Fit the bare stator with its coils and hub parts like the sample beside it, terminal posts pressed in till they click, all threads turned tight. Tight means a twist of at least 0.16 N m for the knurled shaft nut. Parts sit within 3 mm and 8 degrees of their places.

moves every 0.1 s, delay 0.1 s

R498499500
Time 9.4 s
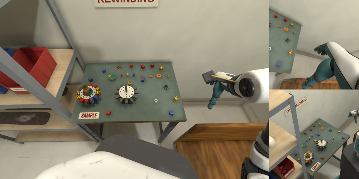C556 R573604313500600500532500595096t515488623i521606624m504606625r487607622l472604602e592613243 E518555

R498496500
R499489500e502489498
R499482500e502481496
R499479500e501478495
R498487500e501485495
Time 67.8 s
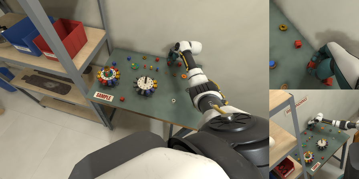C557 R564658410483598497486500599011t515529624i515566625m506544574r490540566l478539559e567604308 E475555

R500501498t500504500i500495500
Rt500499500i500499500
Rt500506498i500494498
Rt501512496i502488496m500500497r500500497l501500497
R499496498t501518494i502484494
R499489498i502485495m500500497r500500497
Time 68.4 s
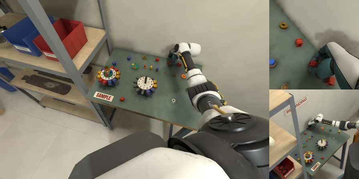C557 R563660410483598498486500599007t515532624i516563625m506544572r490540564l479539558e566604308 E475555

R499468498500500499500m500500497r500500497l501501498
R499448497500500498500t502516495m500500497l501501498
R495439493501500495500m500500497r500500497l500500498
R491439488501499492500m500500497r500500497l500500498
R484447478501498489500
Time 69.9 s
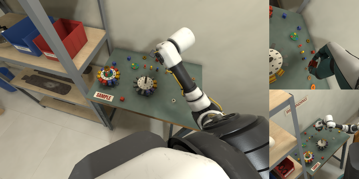C557 R532616365515599507460499592007t515532624i515563625m507545562r490543556l478542551e570618286 E475555

R465505450496479506500
R466509452494476507500
R468513454491472508500
R471519460489470509500
R476525467488470509500
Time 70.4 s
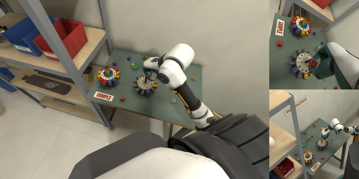C557 R516621340502600502426501567007t515532624i515563625m507545562r490543556l478542551e581617277 E475555

R481536477488471508500
R486545486489474506500
R491544494493482504500
R495534498497491502500
R498520499499497501500
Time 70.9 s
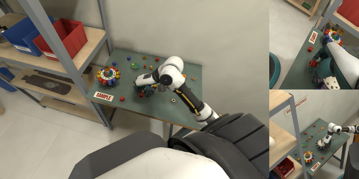C557 R509641330495599484405500531007t515532624i515563625m507545562r489543556l478542551e577620271 E475555

hold
hold
hold
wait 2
R499499500
R499499501
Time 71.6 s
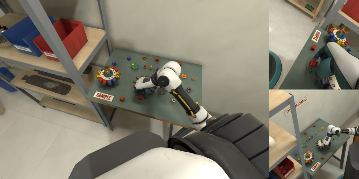C557 R508644330495599484404500529007t515532624i515563625m507545562r489543556l478542551e577621270 E475555

hold
hold
hold
R500498503499504496500
R501498506498507493500
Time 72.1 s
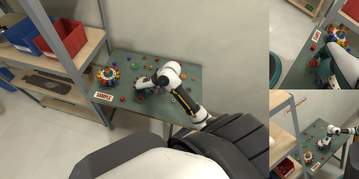C557 R509644331496599483405502531007t515532624i515563625m507545562r489543556l478542551e575622271 E475555

R501498508498505494500
R501499509t501512497i502489497
R502499509t501504499i501496499
R502499508t500499500i500501500
R501499505t500497500i500503500
